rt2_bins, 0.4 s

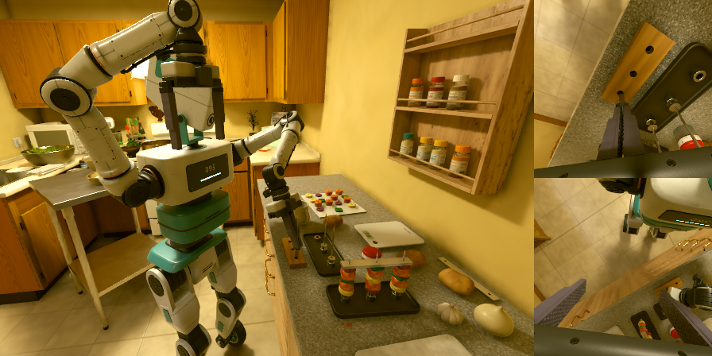R 324 -185 1383, 0 0 -100, 0 100 0, 128. L 475 59 991, 42 -9 -91, 21 98 0, 4. Base. Camera 779 -590 1487, -51 79 -33, 84 54 -2

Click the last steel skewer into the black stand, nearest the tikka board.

0 128 128 128 128 128 128 0 134 177 165 129 128 140 255 128 128 128
